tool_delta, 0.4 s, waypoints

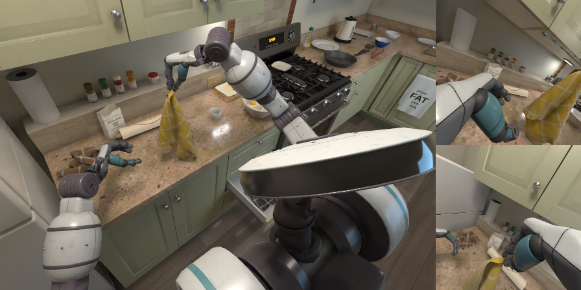R -156 475 797, -29 96 0, -84 -25 48, 0, tips 19 49 154, 30 63 155, 6 62 155. L -316 697 630, 67 50 55, 61 4 -79, 62, tips 21 -17 153, 30 -99 154, 6 -99 154. Base. Camera 1796, 3 71 71, 100 -4 0

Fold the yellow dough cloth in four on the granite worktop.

R504505476500500500501t507537483i498475488m501488494 L518510492522496514501t500500500i500500500m500500500 B500500500
